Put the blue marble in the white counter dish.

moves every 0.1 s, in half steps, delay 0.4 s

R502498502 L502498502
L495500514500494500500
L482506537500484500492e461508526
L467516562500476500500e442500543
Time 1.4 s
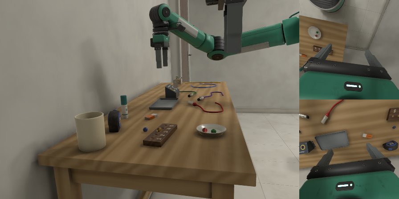C511 R515515496501600500471500404110e588497540 L539502355500600500471500404110e584486285

L454522582500472502489e433490552
R504498502 L449528593500468502500e429476560
L449530593500468502488e431472564
L449532593500468502500e435480565
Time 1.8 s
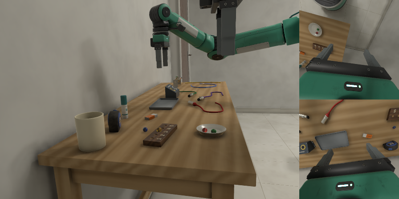C511 R515515496501600500471501404110e588497540 L535504362501600500481500402102e578487290

L451536589500468502489e438502571
L451542589500468502500e440514577
L451546589500466502488e442520583
L451548589500466502500e448518583
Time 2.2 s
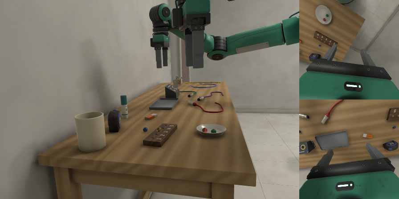C511 R515515496501600500471501404110e588497540 L523511381500600500505500400079e563482303

L452552587502468502488
L452556585502468502500
L454562580500468502496
L458568576500468502500
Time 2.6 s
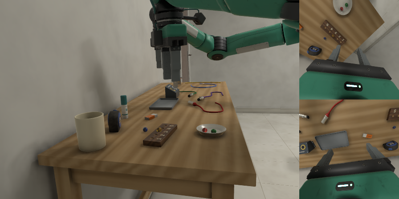C511 R515515496501600500471501404110e588497540 L512521400501600499529499404056e551485320

L460574572502468502500
L465574562502468502500
R502498500 L473572549500466502500
L480562537500470502500e494526546
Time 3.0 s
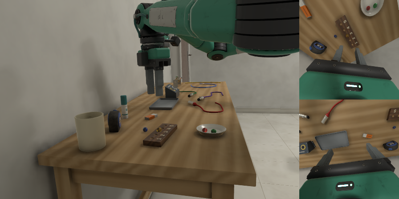C511 R515515496501600500471501404110e588497540 L502534417501600499551499414040e544491337

L487548525502478502500
L495528510502486502500
L500510502
hold
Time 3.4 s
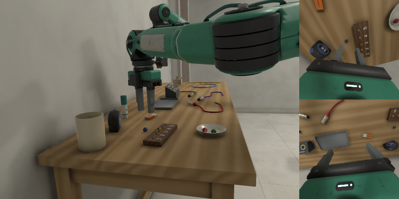C511 R515515496501600500471501404110e588497540 L495548428501600499568499427040e542497347

L502498500
hold
hold
hold
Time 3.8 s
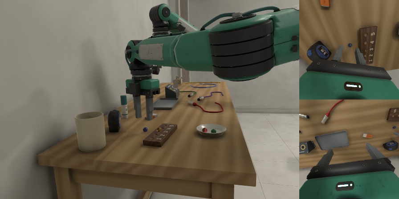C511 R515515496501600500471501404110e588497540 L494553430500600500574500433040e542499351

L504496500
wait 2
L502500500
L504512496
L504528492
L504538494498498500500
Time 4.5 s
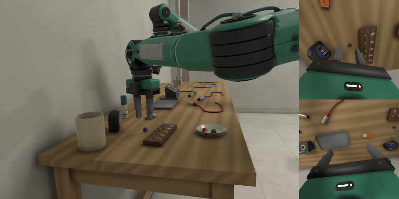C511 R515515496501600500471501404110e588497540 L494553430500600500574500433040e542499351

L502540498
L502530500500500500500
L502516500
L502506500
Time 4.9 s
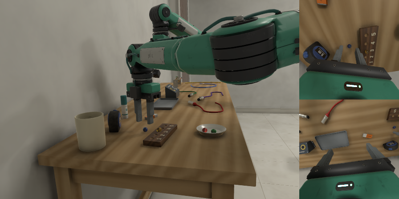C511 R515515496501600500471501404110e588497540 L494557429500600500574500433040e542501350

L502500500
hold
L502496500500500500472
hold
